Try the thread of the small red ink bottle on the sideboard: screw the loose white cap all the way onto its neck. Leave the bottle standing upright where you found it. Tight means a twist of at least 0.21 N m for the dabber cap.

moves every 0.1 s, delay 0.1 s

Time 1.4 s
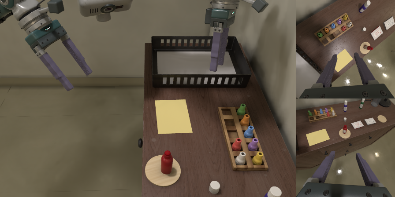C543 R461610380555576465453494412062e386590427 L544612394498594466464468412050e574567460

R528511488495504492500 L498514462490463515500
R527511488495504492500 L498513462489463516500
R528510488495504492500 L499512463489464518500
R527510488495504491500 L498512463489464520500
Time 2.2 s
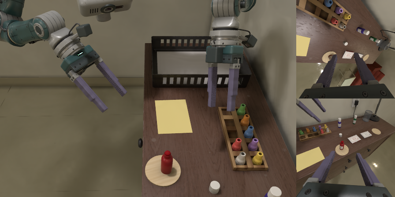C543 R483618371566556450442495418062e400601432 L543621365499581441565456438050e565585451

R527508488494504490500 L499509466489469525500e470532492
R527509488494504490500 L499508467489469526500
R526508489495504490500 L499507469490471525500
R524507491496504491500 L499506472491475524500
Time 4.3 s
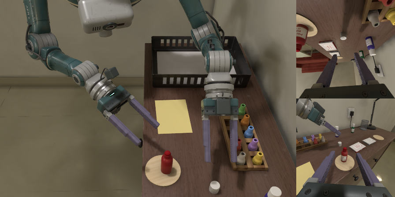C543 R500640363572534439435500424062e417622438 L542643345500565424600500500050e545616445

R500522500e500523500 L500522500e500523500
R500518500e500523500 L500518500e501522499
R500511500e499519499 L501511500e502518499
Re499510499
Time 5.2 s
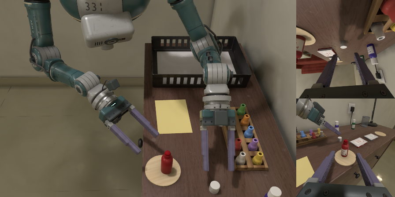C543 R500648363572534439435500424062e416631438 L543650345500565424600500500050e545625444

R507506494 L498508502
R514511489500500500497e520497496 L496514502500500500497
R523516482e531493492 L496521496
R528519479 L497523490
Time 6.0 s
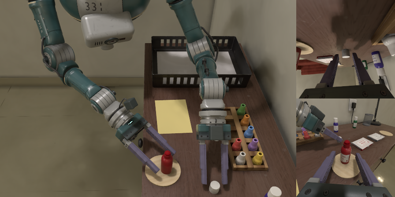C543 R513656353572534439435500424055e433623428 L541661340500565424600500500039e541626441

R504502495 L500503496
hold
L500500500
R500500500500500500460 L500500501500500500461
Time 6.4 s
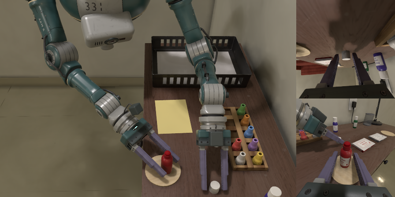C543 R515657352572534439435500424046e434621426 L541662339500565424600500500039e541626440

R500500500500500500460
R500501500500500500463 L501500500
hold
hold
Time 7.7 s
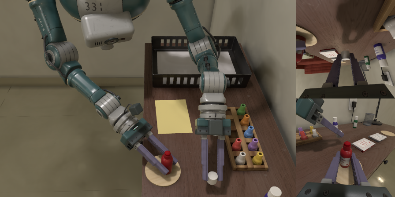C543 R515657352572534439435500424029e434621426 L537649341495565424600499493024e544625440

L467468515500509501500
L463472516500510501500
L459479518500511500500
L459486519500512500500
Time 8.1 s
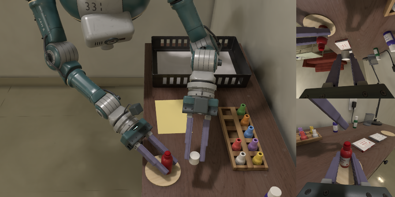C543 R515657352572534439435500424029e434621426 L523638347486565426598499481024e544624440

L464496516500512501500
L473503512500512501500
L484508507500508500500
L492510504
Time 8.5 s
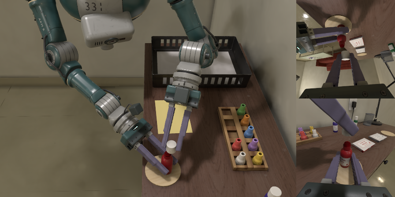C543 R515657352572534439435500424029e434621426 L512638352475565428594500467024e544625441

L497508502500501500500
hold
hold
hold
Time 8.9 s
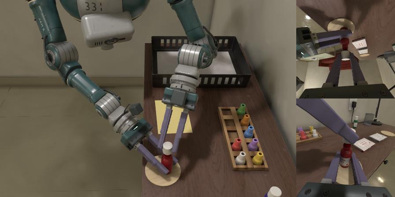C543 R515657352572534439435500424029e434621426 L511640353474565429594500466024e544626443

hold
L500501500
L500503500
L500505500
L500505500
L500505500
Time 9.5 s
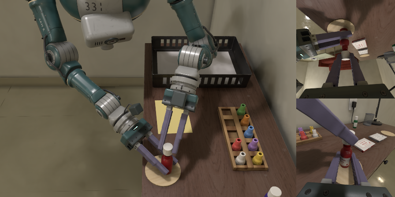C543 R515657352572534439435500424029e434621426 L511641353474565429594500466024e543626443

L500506500
L500507500
L500507500
L500506500
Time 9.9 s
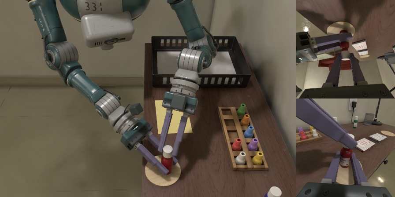C543 R515657352572534439435500424029e434621426 L511644353474565428594500466024e543626444

L500506501
L500505501
R500500500 L500500500
hold
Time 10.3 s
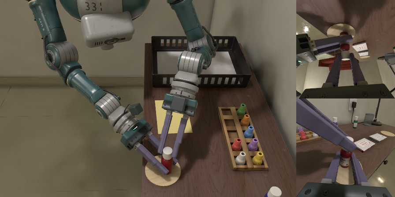C543 R515657352572534439435500424029e434621426 L511645353474565428594500466024e543627445

hold
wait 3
L500500500500500500514
hold
hold
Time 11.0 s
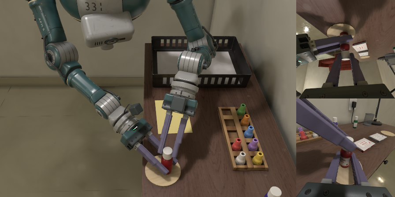C543 R515657352572534439435500424029e434621426 L511645353474565429594500466025e543626444

hold
hold
L500501500504499498500
L500501500511498496500
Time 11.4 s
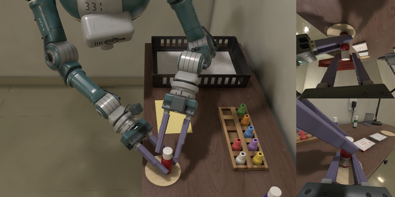C543 R515657352572534439435500424029e434621426 L511645353475566429594500466038e543626444

L500502500519496494500
L501502501527494492500
L502503502532491491500
L501501502535487492500
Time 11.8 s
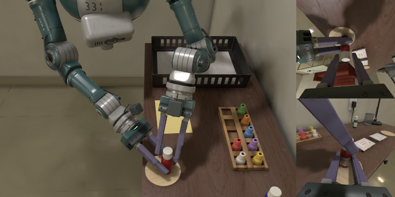C543 R515657352572534439435500424029e434621426 L511646353486587453596501474038e538620427

L501501503534479495500
L501500503531470498500
L501500503525460501500
L500500502518451502500
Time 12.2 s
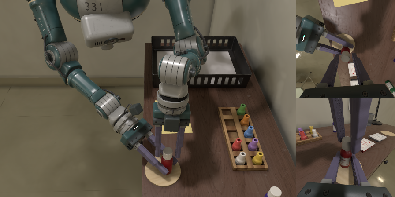C543 R515657351572534439435500424029e434621426 L512646354499600490599502511038e526606410

L500501502510446501500
L500501501504444500500
L500501500501444500500
L500501500500444500500
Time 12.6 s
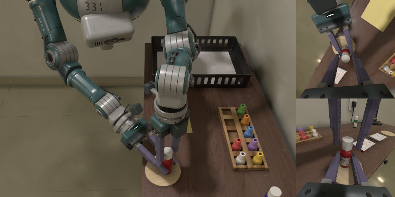C543 R515657352572534439435500424029e434621426 L512646354501600500566500575038e519602407

L500501500500445500500
L500500500499444500500
L501500500499444500500
L501500500500445500500
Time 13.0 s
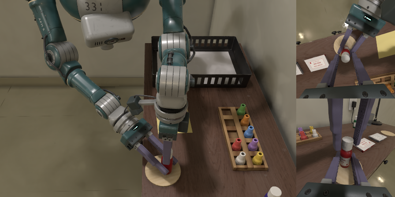C543 R515657351572534439435500424029e434621426 L512646354500600500498500600038e516603407

L500500500500445500500
L500500500500444500500
L500500500499444500500
L500500500500444500500
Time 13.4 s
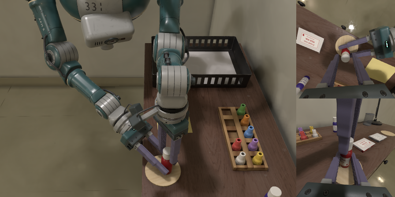C543 R515657351572534439435500424029e434621426 L512646354500600500431500573038e512603407

L500500500500444500500
L500500499500445500500
L500500499500451499500e485495500
L500499499499461500500e474490499
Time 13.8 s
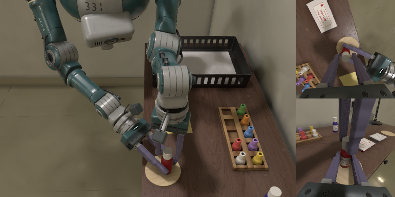C543 R515657352572534439435500424029e434621426 L512646354500600500400500509038e508602407

L499500500500473500500e471486500
L500501501500486499500
L500501501501495499500
hold
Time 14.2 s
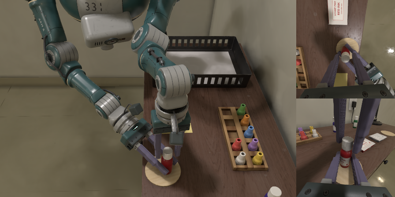C543 R515657352572534439435500424029e434621426 L512646354500600500401500484038e500598407

hold
L500500500500501500462
hold
hold
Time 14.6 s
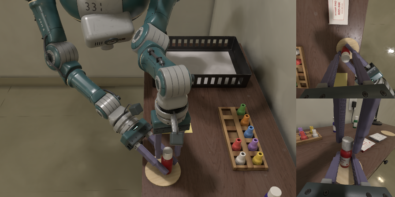C543 R515657352572534439435500424029e434621426 L512646354500600500401500484038e501598407

hold
hold
hold
hold
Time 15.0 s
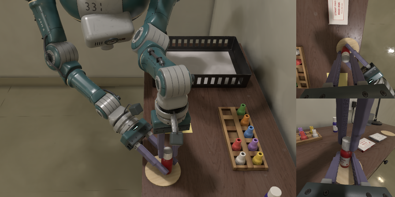C543 R515657352572534439435500424029e434621426 L512646354500600500401500484023e501598407

L500500500500502500500
L500500500500505500500
L500500500500514500500
L500500500500526500500
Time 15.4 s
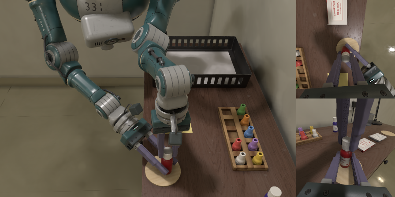C543 R515657351572534439435500424029e434621426 L512646354500600500400500492023e501598407

L500500500500540500500
L500500500500552500500
L500500500500559500500
L500500500500562500500
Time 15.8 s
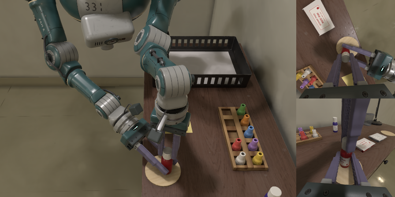C543 R515657352572534439435500424029e434621426 L512646354500600500415500552023e503599407

L500500500500562500500
L500500500500562500500
L500500500500561500500
L500500500500562500500
